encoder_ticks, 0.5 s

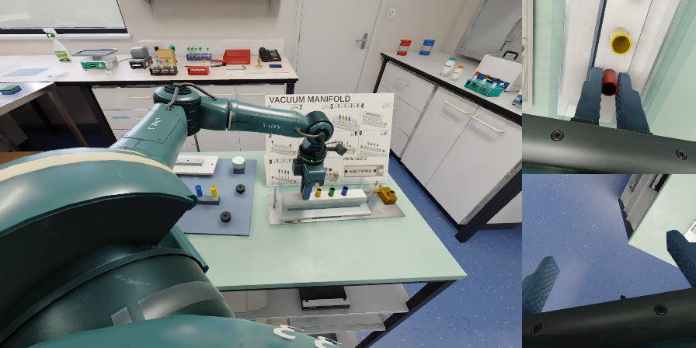R joints 151 26 -119 87 -38 97 -129, 397 -126 442, 0 0 -100, 0 100 0, 110. L joints 85 55 -97 93 -93 79 0, 485 304 68, 0 0 -100, -62 -79 0, 15. Torso joints 476. Base. Head 47 40. Camera 87 63 514, 52 56 -64, 74 -68 0
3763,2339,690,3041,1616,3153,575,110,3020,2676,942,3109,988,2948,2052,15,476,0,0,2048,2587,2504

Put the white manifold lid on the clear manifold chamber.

3763,2339,690,3041,1616,3153,575,110,3020,2677,942,3109,988,2948,2052,45,476,0,0,2048,2585,2504
